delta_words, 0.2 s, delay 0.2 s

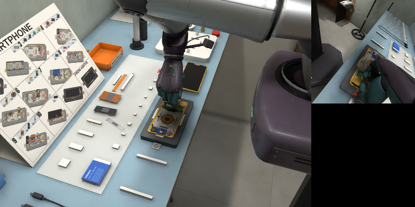R 75 646 737, 15 99 8, -28 12 -95, 4, tips 17 33 106, 18 61 108, 6 43 74, -10 40 66, -21 39 59. Camera 674, 0 66 75, 100 -1 0

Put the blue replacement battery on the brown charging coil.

R up 4 tipaway 0 close 1t500500500i500499500m500500500r500500500l501500500
